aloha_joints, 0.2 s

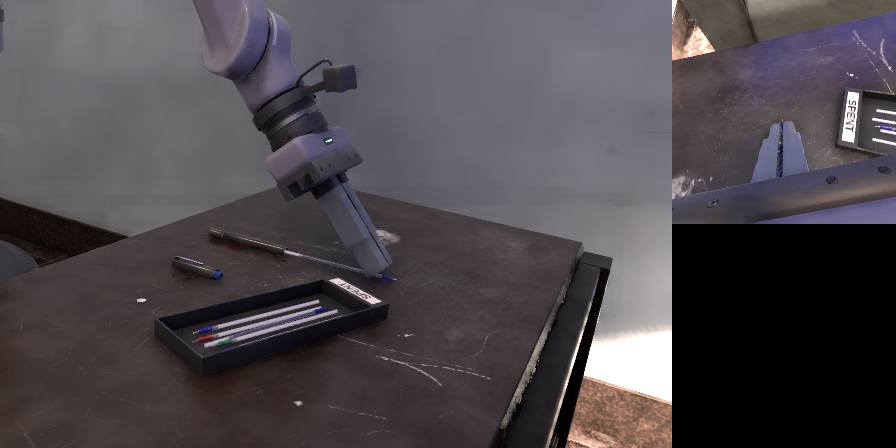R joints -8 101 50 21 -14 -9, 710 83 20, 65 3 -76, 5 -100 0, 3. Torso joints 6. Camera 932 -522 259, -39 87 -30, 89 44 11
[-0.144, 1.761, 0.873, 0.363, -0.241, -0.164, 0.02, 0.006]

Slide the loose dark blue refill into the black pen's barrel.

[-0.146, 1.741, 0.931, 0.334, -0.281, -0.113, 0.04, 0.006]
